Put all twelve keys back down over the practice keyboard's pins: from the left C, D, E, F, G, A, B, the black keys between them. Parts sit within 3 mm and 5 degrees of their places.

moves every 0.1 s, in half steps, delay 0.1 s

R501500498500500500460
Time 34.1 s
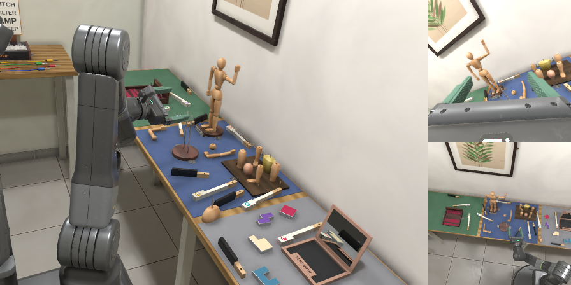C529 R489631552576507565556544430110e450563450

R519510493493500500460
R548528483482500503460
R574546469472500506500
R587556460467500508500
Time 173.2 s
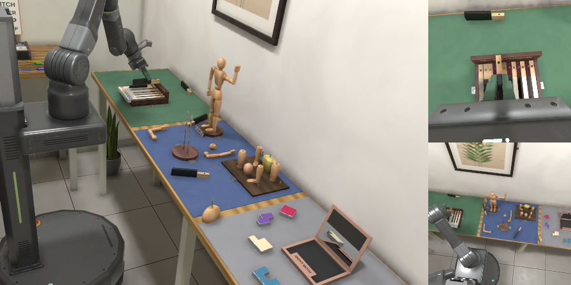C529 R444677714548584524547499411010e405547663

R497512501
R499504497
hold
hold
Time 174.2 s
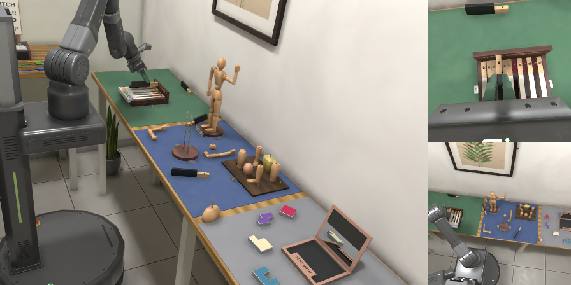C529 R443680715547585524546500411010e406548664

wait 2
R498502499500498500500
R498506499
R499508497
R499510497
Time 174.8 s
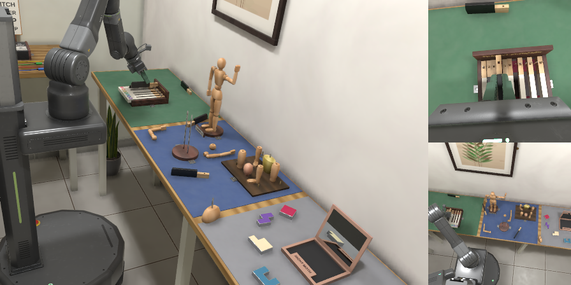C529 R443681715547585525547500412010e406549664

R499510497
R501510498
R499510497
R499510497
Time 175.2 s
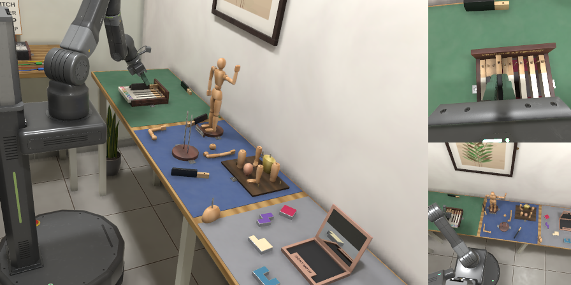C529 R443683715547585525547500412010e407550666

R499510497
R501510498
R499510497
R499510497
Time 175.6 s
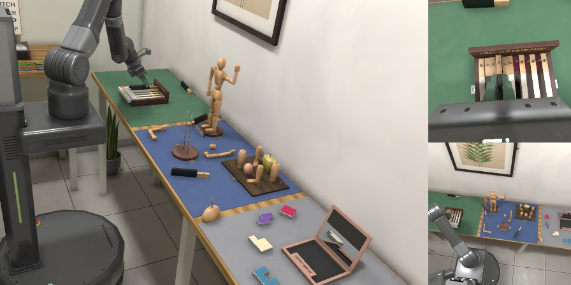C529 R443686715547585525547500412010e409552667

R499510497
R499506497
R499502497
hold
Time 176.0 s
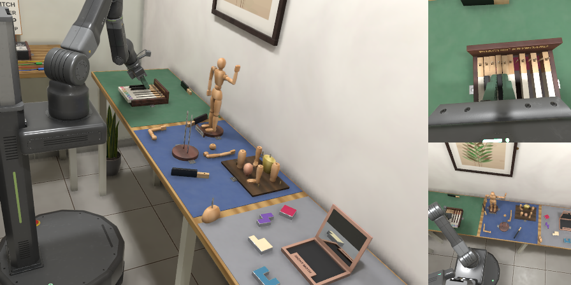C529 R443688715547585525547500412010e410553668

hold
R499500497498500499510
R499500497498500499506
hold
hold
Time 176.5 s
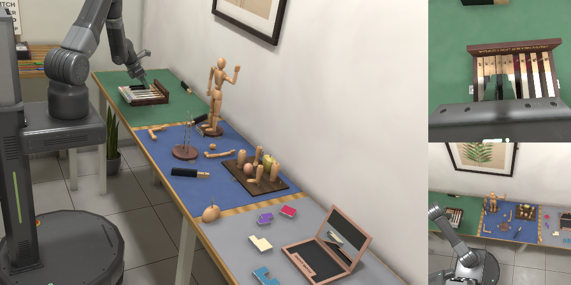C529 R443688714547585524547499412018e409553669

hold
hold
hold
hold
R501480498
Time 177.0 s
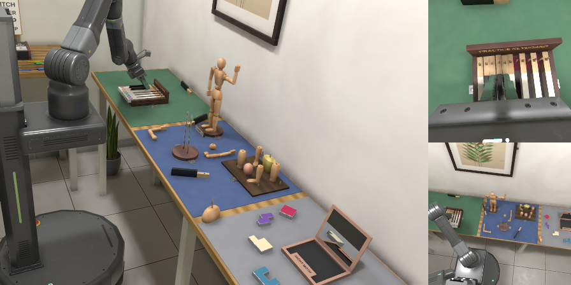C529 R443688714547585524547499412016e409553669

R502462501
R512454507503508495500
R525454516506518490512
R534458521506526487500
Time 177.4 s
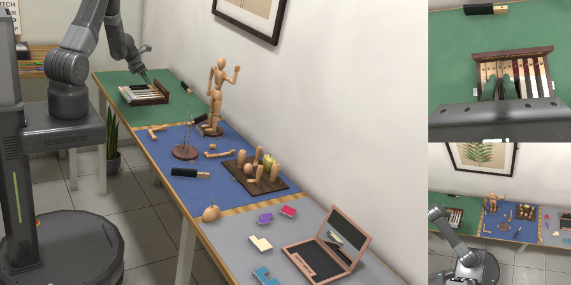C529 R446680716551583523542499409016e406549666

R537464523507532485500
R539472525506536487500
R542478527505538492500
R550490534502538497500
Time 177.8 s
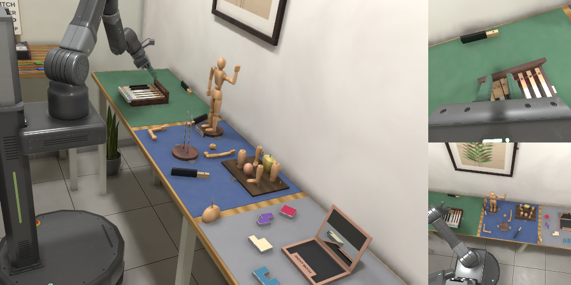C529 R453674721561578514521500402028e403551668

R557500541501536498500
R559508542501536498500
R555512540499538497500
R550514536499538497500
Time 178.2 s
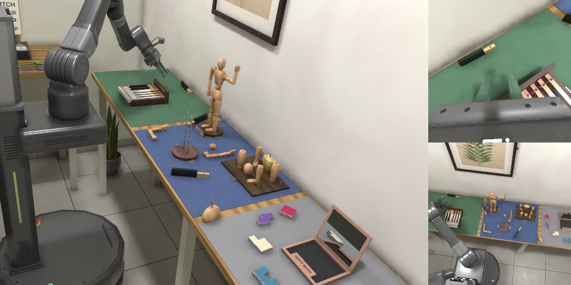C529 R467675731564577494490501401028e406563678

R546514536501538498500
R544512535502536497500
R544510535502536497500
R544508532505536496500
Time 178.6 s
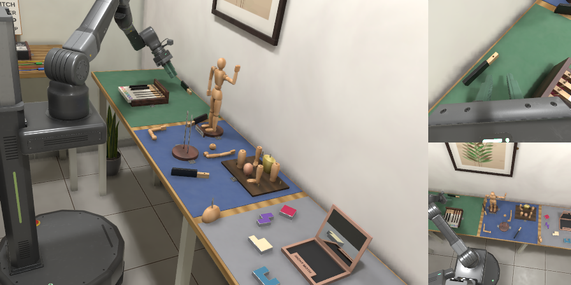C529 R476678739561576477463502407028e411578687

R543506529507536497500
R541504526508536495500
R537504523506536494500
R536506518506536494500
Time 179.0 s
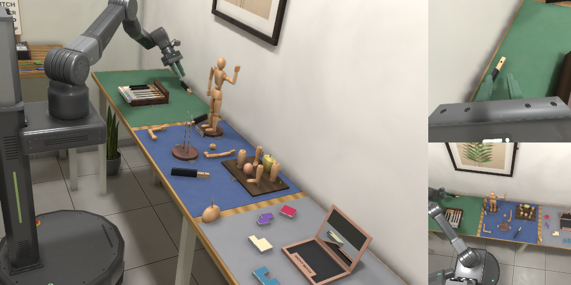C529 R484680745556576467442506419028e415590691

R533508511508536495500
R524510503508528495500
R514512500505518496500
R507508497
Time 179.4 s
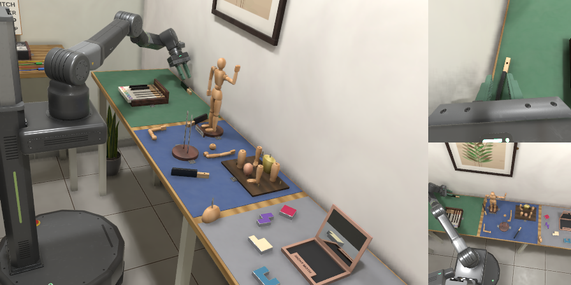C529 R490682747549576458426511434028e420608695

R502502497501502498500
hold
hold
R498512499
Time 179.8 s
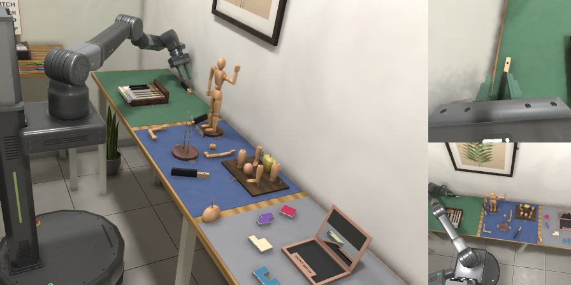C529 R491683747549576457424513436028e421612695

R498528499500502500500
R498536496
R499532494
R499518497
